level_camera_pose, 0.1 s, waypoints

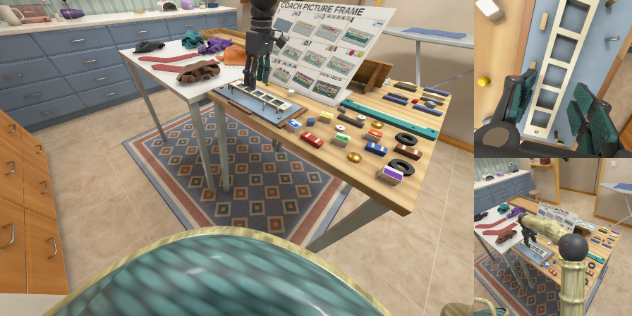R 74 243 611, 0 100 0, -73 0 -68, 57. Base. Camera 1135, 0 74 67, 100 0 0
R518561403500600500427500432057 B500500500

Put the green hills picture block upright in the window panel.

R527560392500600500427500432048
